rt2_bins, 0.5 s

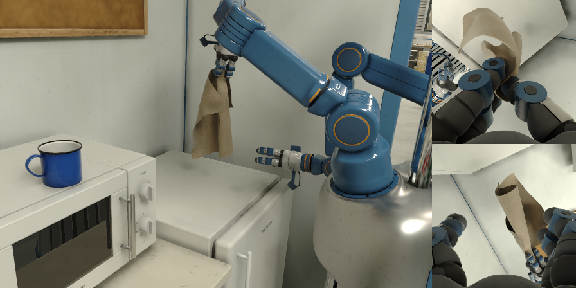R 388 208 996, 73 68 -12, -59 70 41, 90, tips 0 -57 116, 15 56 118, -15 55 118. L 519 344 1260, 15 6 -99, 98 13 16, 0, tips 0 3 115, 21 -3 117, -17 -9 120. Camera -715 722 1426, 91 -27 -31, -27 -96 5

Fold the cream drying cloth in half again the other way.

0 130 122 127 180 193 122 54 128 128 128 128 128 128 128 128 128 141 127 123 129 148 61 255 128 128 128 128 128 128 128 128 128
